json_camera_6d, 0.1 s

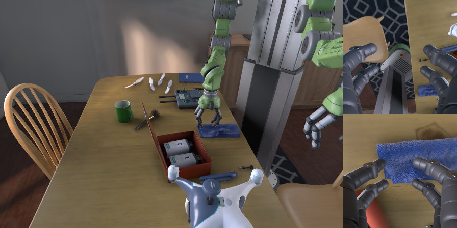R 168 41 1062, 0 84 55, 100 -3 5, 38, tips 18 -27 147, 18 27 146, -18 27 147, -18 -27 146. L 414 70 594, -1 84 55, -100 -6 8, 67, tips 18 41 146, 18 -41 147, -18 -42 147, -18 42 146. Camera 672, 0 -84 -54
{"right": {"position": [0.168, 0.041, 1.062], "rotation": [-0.059, -0.546, 0.836, 0.998, -0.035, 0.047], "gripper": 0.038, "thumb": [0.018, -0.027, 0.147], "index": [0.018, 0.027, 0.146], "middle": [-0.018, 0.027, 0.147], "ring": [-0.018, -0.027, 0.146]}, "left": {"position": [0.414, 0.070, 0.594], "rotation": [-0.099, 0.544, -0.833, -0.995, -0.062, 0.079], "gripper": 0.067, "thumb": [0.018, 0.041, 0.146], "index": [0.018, -0.041, 0.147], "middle": [-0.018, -0.042, 0.147], "ring": [-0.018, 0.042, 0.146]}}

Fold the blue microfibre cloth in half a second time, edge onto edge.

{"right": {"position": [0.169, 0.049, 1.068], "rotation": [-0.068, -0.546, 0.835, 0.998, -0.040, 0.055], "gripper": 0.039, "thumb": [0.018, -0.027, 0.147], "index": [0.018, 0.028, 0.147], "middle": [-0.018, 0.027, 0.147], "ring": [-0.018, -0.027, 0.147]}, "left": {"position": [0.414, 0.070, 0.594], "rotation": [-0.099, 0.544, -0.833, -0.995, -0.062, 0.079], "gripper": 0.067, "thumb": [0.018, 0.041, 0.146], "index": [0.018, -0.042, 0.147], "middle": [-0.018, -0.042, 0.147], "ring": [-0.018, 0.041, 0.146]}}
